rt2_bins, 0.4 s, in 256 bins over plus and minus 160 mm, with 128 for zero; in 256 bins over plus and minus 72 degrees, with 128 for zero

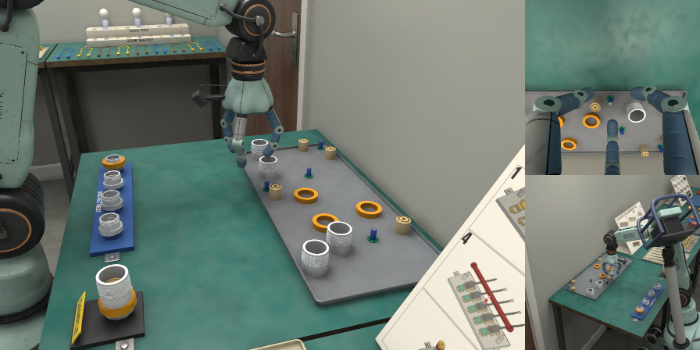R 412 61 93, -2 1 -100, 49 87 0, 61, tips 0 -39 146, 34 19 146, -33 19 147. Base. Camera 237 -691 444, 23 86 -46, 97 -26 0

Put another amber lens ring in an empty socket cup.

0 185 95 120 128 127 127 144 128 128 128 128 128 128 128 128 128 128 128 128
